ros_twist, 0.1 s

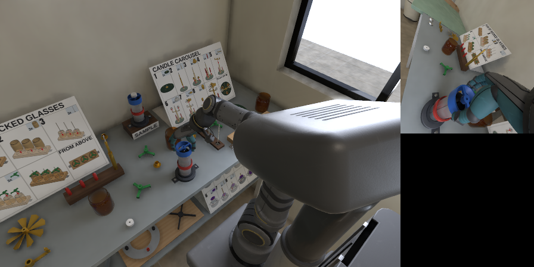R 417 -1 155, -1 0 -100, 72 69 0, 52, tips 12 7 104, 18 71 105, 3 72 105. Base. Camera -68 330 816, 54 -46 -71, -64 -77 0

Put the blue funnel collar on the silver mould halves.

twist: {linear: {x: 0.005, y: -0.001, z: -0.019}, angular: {x: 0.00, y: 0.00, z: 0.00}}
gripper: {position: 0.037}
thumb: {thumb_x: 0.000, thumb_y: 0.000, thumb_z: 0.000}
index: {index_x: 0.000, index_y: 0.000, index_z: 0.000}
middle: {middle_x: 0.000, middle_y: 0.000, middle_z: 0.000}
cmd_vel: {linear: {x: 0.000, y: 0.000}, angular: {z: 0.00}}
